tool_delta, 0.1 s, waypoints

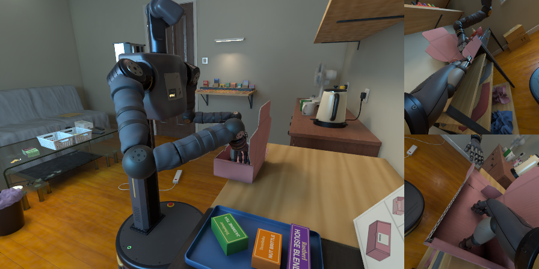R 143 388 760, 2 100 1, 48 -2 88, 89, tips 15 -6 124, 21 99 125, 4 98 125, -12 99 122, -28 99 105. L 188 425 1110, 0 87 -48, 9 48 87, 28, tips 55 -104 74, 26 -141 100, 4 -154 102, -18 -145 97, -40 -123 85. Base. Camera 1154, 0 31 95, 100 1 0

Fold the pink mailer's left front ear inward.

R500498512499501499485t502508502i500500500m499503501r500499500l500500500 L546495510501497496501t500500500i501498497m500500500r500500500l499500500 B500500500
